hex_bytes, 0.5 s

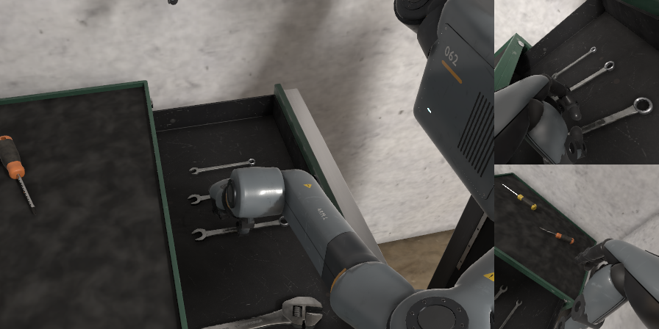R -63 385 802, 0 100 0, -97 0 -23, 96, tips 17 -13 122, 29 106 124, 6 107 125, -18 107 121. L -14 750 605, -1 100 -1, 40 -1 -92, 3, tips 17 -32 107, 25 -57 109, 6 -45 64, -13 -42 57. Camera 772, 0 70 71, 100 -1 0

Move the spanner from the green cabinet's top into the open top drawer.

8008008008008008000008008008008008008008008008008008008007FC8132448008008009538029418B681E6888A780080C87F803806876
